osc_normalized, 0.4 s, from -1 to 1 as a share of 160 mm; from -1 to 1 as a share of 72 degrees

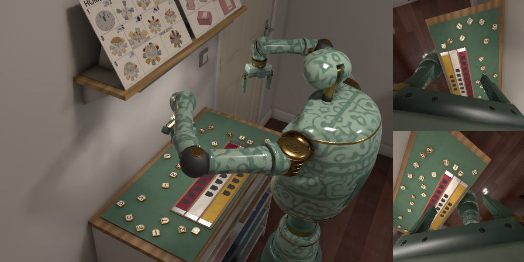R 429 -280 377, 0 -1 -100, -61 -80 1, 110. L 429 279 378, 0 0 -100, 94 -34 0, 110. Base. Camera -316 1269 1407, 45 -65 -61, -81 -59 3

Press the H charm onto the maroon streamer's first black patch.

[0.003, 0.001, -0.225, 0.000, 0.000, 0.000, -1.00, 0.006, 0.000, -0.220, 0.000, 0.000, 0.000, -1.00, 0.000, 0.000, 0.000]
